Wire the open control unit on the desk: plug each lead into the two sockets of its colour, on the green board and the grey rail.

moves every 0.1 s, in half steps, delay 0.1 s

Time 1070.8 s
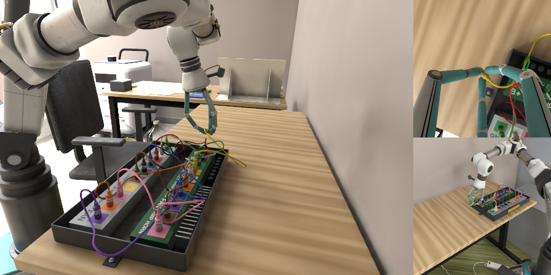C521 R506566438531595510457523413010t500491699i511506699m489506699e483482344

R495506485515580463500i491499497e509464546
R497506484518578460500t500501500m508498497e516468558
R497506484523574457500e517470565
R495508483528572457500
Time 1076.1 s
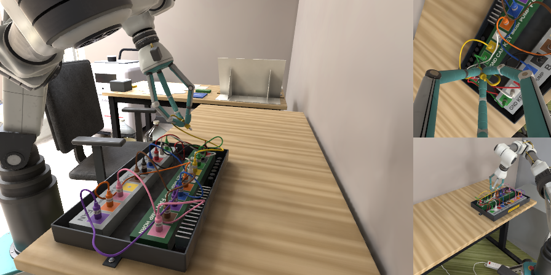C521 R486548401536593492410537522008t500490698i509503698m491507699e466492320

R426504391515500573500
R439514409512500562500e401590444
R452524430510500550500e410554456
R461532442506500542500
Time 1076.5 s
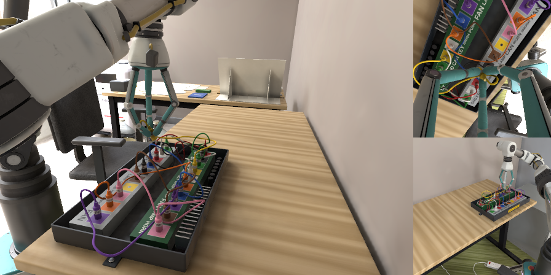C521 R469549382492600504403492523008t500490698i509503698m491507699e448515306

R468550453506500538500
R475568462506500532500
R483574475503500522500
R490568486502500513500
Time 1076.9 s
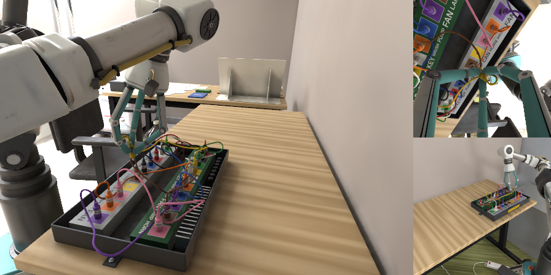C521 R461557372468594509408467522008t500490698i509503698m491507699e436520301

R497552497
R500536500
R501520503
hold
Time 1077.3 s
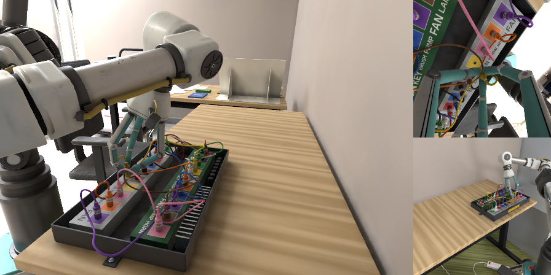C521 R459567370462592510410461522008t500490698i509503698m491507699e432521299

hold
hold
hold
hold
hold
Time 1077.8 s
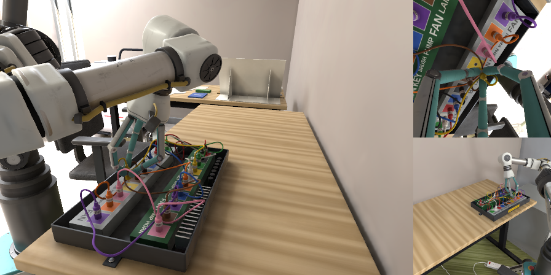C521 R460568370463592510410461522008t500490698i509503698m491507699e431521299

R503500503
hold
hold
hold
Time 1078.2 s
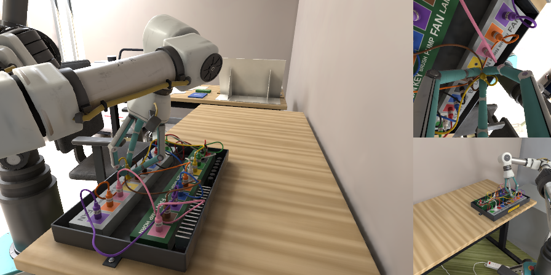C521 R460567370463592510410461522008t500490698i509503698m491507699e431521299

R508504503494498500500
R512506502489496500500
R512512502e505486498
R508516503e489490496
R499514504e477494492
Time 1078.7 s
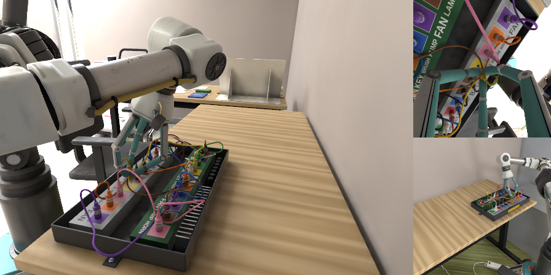C521 R461568370462592505410462522008t500490698i509503698m491508699e435519300

R492510506t500511496i482492492m517487492e477498494
R492504506t500509498i485494495m514489494e475498491
R492504504e477496494
R497508503t500509497
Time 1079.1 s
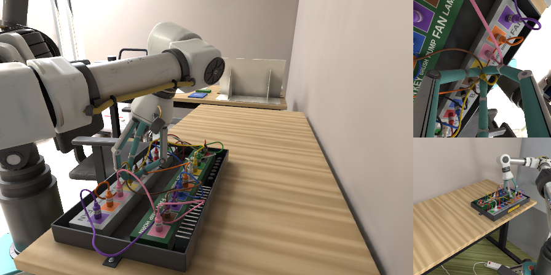C521 R460570370462593505410462522008t500490698i509502698m491508699e434517300

R499514504t500510497i484494494
R501512504
R498510506t500511496i483493493m516488493
R499510502t500512496i481492492m518486492
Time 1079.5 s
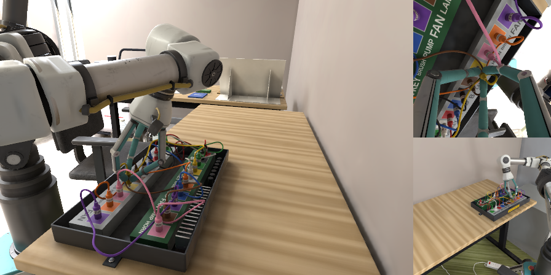C521 R460571370462593505410462522008t500490698i509502699m491508699e433516300

R499510497t500514495i479491491m520485491
R503510497t500514495i478490490m521484490e475496491
R506510500e481490493
R507510505t500514495
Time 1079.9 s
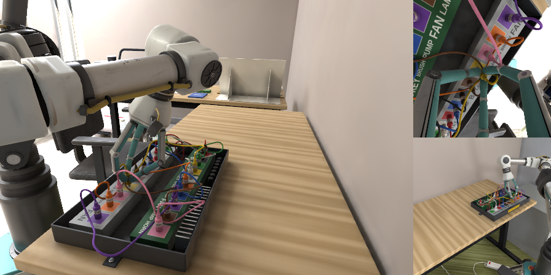C521 R460571370462593505410462522007t500491698i509502699m492509699e433516299

R503510510
R499510508
R495510507
R497512503
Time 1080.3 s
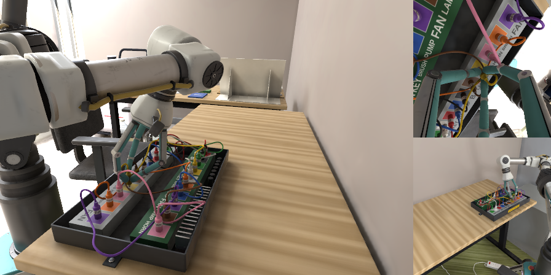C521 R460571370462592505410462522007t500491697i509502699m493509699e434515299

R500514500
R502514501
hold
hold
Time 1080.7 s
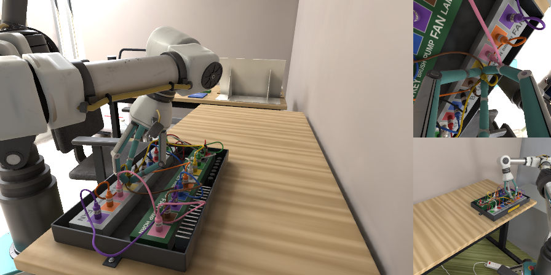C521 R460572370462593505410462522007t500492697i509502698m493510699e433515299

R501510503
R503512503
R501512504
R499514504
